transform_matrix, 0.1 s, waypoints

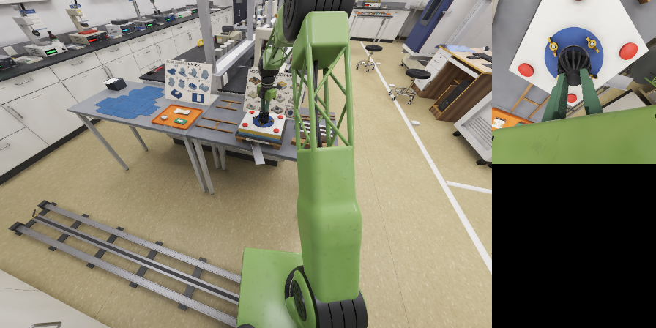R 918 172 174, 0 0 -100, -72 -70 0, 22. Base. Head 5 49. Camera 18 202 704, 66 6 -75, 9 -100 0
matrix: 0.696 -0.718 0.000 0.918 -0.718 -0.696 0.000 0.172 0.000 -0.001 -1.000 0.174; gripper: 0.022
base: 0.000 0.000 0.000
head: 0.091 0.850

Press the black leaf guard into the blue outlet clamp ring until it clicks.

matrix: 0.696 -0.718 0.003 0.917 -0.718 -0.696 0.000 0.172 0.002 -0.002 -1.000 0.161; gripper: 0.012
